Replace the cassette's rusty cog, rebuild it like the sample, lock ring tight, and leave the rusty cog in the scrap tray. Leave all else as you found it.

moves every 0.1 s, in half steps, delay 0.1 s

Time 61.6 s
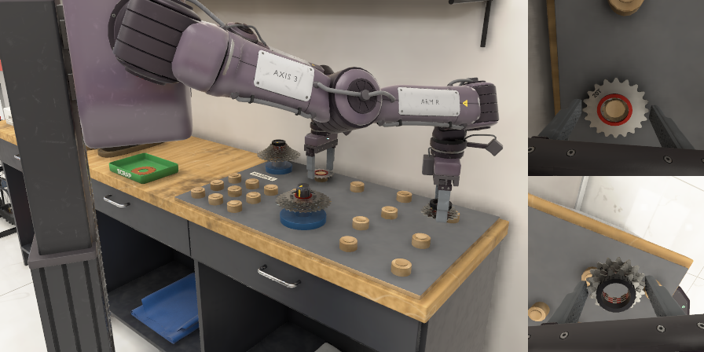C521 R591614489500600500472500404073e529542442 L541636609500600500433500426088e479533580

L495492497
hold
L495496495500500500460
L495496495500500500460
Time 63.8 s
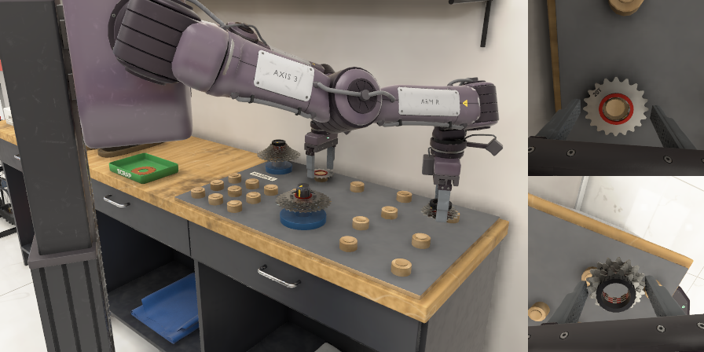C521 R591613489500600500472500404073e529542442 L541636609500600500433500426091e480533579

hold
L493496496
hold
hold
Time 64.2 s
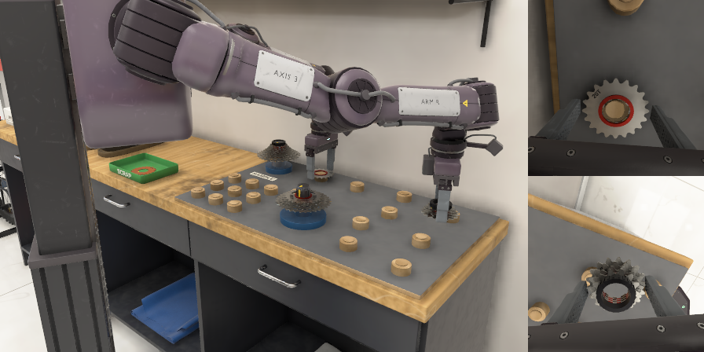C521 R591613489500600500472500404073e529542442 L541636609500600500433500426091e480533579

hold
L495496495
hold
hold
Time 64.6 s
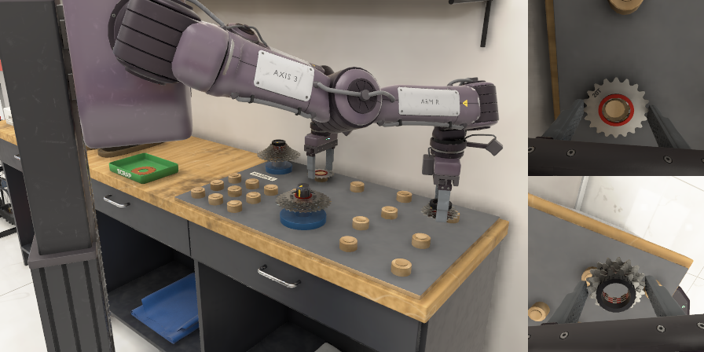C521 R591613489500600500472500404073e529542442 L541636609500600500433500426082e480534579

L495482495500500500490
L495464495e495474511
L493446496e491464518
L491434496
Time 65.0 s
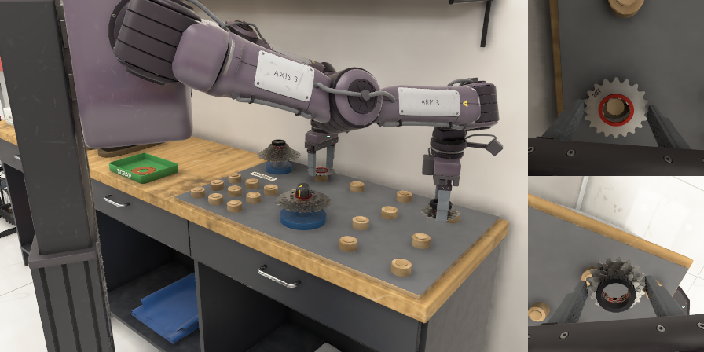C521 R591614489500600500472500404073e529542442 L541631609500600500433500426082e478528583

L491430485
L490440473500496500500
L486456455500488500500
L481468436500480500500
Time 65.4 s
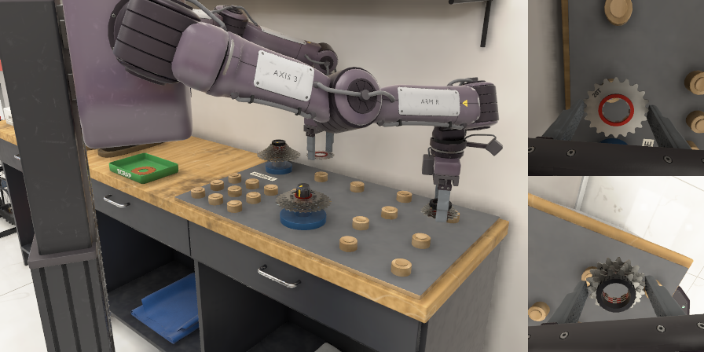C521 R591613489500600500472500404073e529542442 L540618606500600500435500424082e471521590

L475478418500474500500
L473484403498472500500e483500512
L471488394498472501500e491488504
L471488394500470502500e502488499
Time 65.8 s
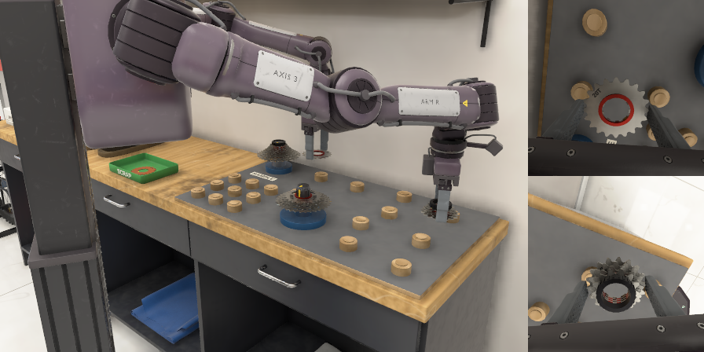C521 R591613489500600500472500404073e529542442 L534613584500600500453500411082e465519594

L471488394500470500500
L471488392498470500500e514498493
L471488394498470501500e524490487
L470486396500470500500e531488483
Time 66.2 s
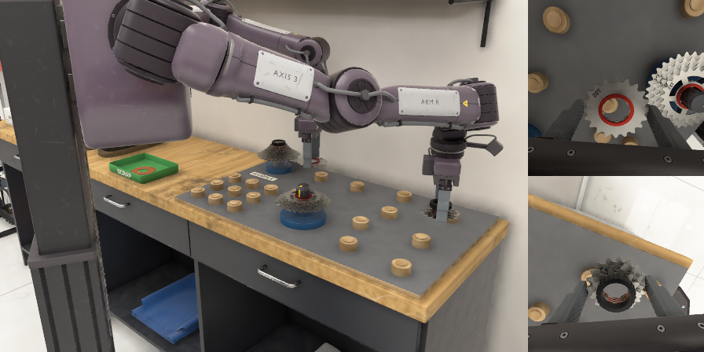C521 R591613489500600500472500404073e529541442 L529611563500600500473500404082e466517593

L472490405500470500500e533486481
L477494418500474500500
L481502434500480502500
L486508449498488501500
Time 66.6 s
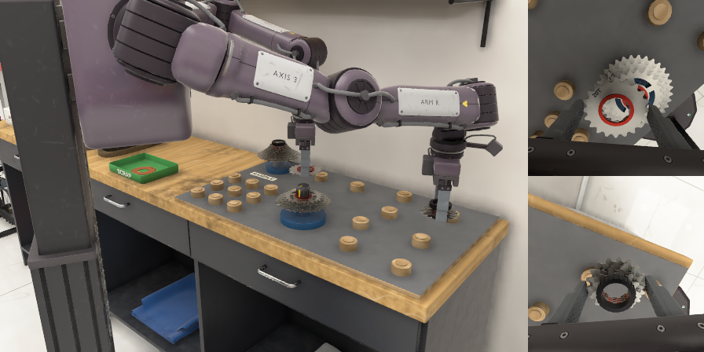C521 R591613489500600500472500404073e529542442 L523610542500600501495501400082e472516589

L490520473498494500500
L496526491
L497518497
hold
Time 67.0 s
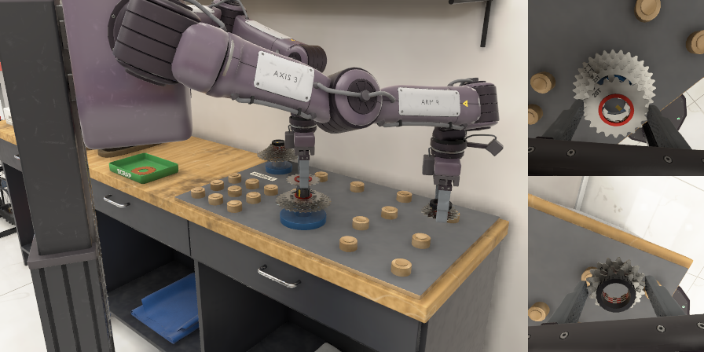C521 R591613489500600500472500404073e529542442 L522615539500600500498500400082e474519588

hold
L498498500
hold
L500502500
L501506502502502500500
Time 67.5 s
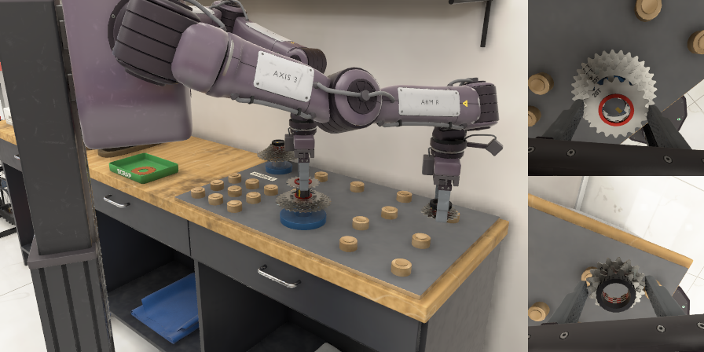C521 R591613489500600500472500404073e529542442 L522615539500600500497500400082e474519588

L499510504
L498510501
L498510500
L499510498
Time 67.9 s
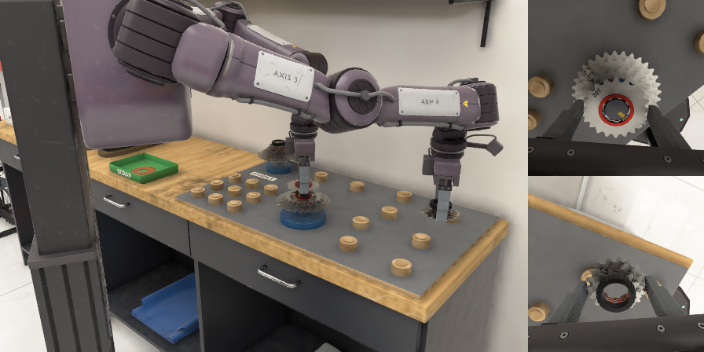C521 R591613489500600500472500404073e529542442 L522618540500600500497500400082e474521587

L499510498
L499508498
L498506500
hold
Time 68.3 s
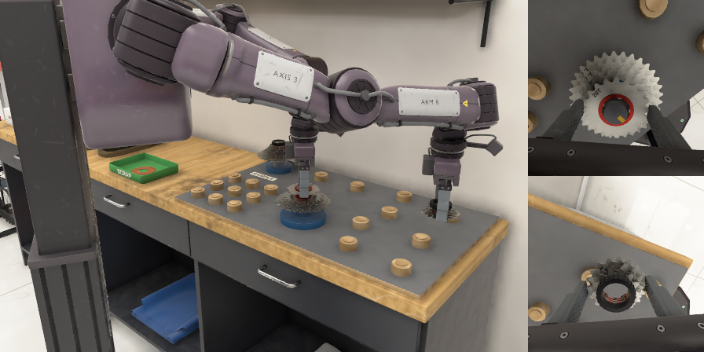C521 R591613489500600500472500404073e529542442 L522620540500600500496500400082e474522587

hold
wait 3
L502500500
L503500503
hold
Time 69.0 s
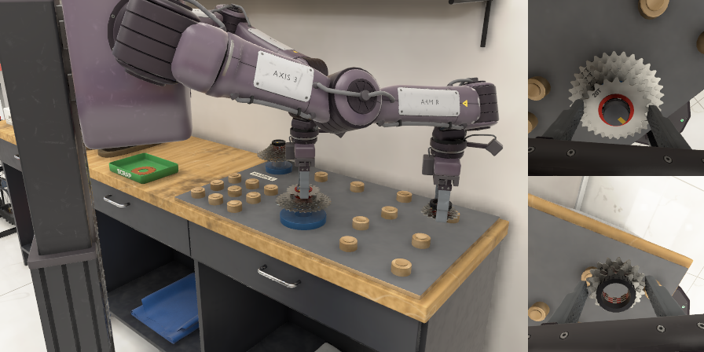C521 R591613489500600500472500404073e529542442 L522620540499600500496500400082e474522587

hold
hold
L503506503
L503512503
L503514503
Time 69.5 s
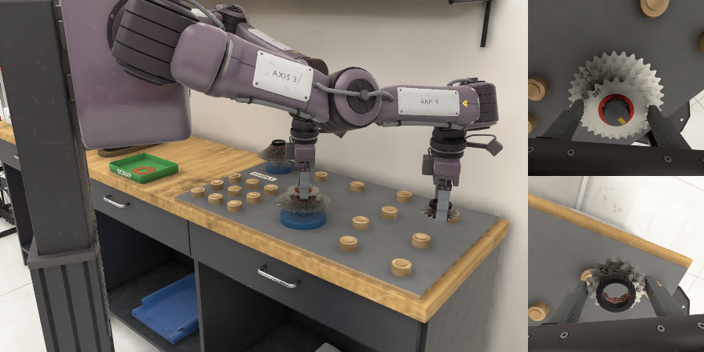C521 R591613489500600500472500404073e529542443 L522622540499600500497500400082e475523587

L503514503500500498512
hold
hold
hold
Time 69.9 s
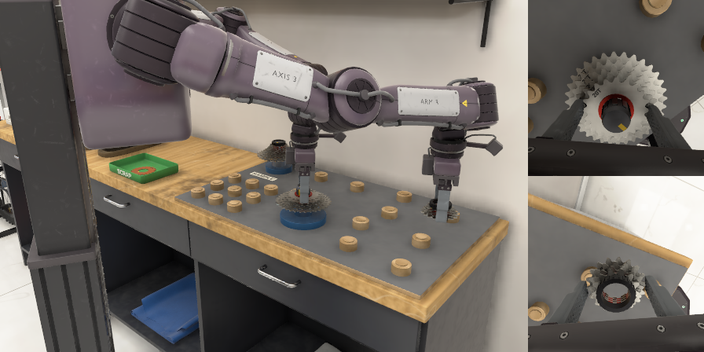C521 R591613489500600500472500404073e529542443 L522624540499600500496499400082e475524587

hold
hold
hold
L497486497e507488496
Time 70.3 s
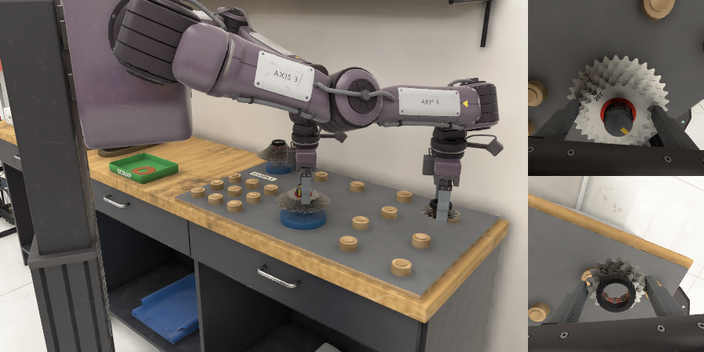C521 R591614489500600500472500404073e529542443 L523624540500600500497500400094e475524587

L497474497
L499466498
L498462500
L498458500
